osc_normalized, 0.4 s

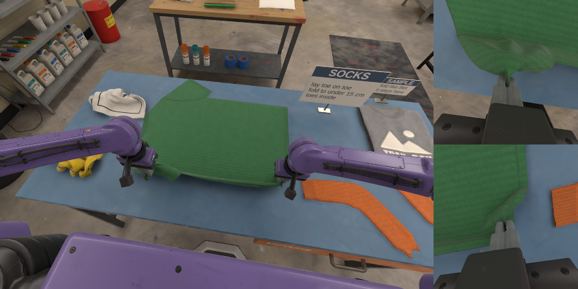R 416 -180 908, 11 1 -99, 0 -100 -1, 4. L 351 275 966, 1 0 -100, 0 -100 0, 4. Base. Head 9 57. Camera 119 10 1543, 54 8 -84, 15 -99 0

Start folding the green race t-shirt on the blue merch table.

[0.075, -0.005, 0.086, -0.009, 0.134, 0.002, 1.00, 0.252, 0.004, 0.199, 0.001, -0.010, 0.000, 1.00, 0.000, 0.000, 0.000, 0.000, 0.000]
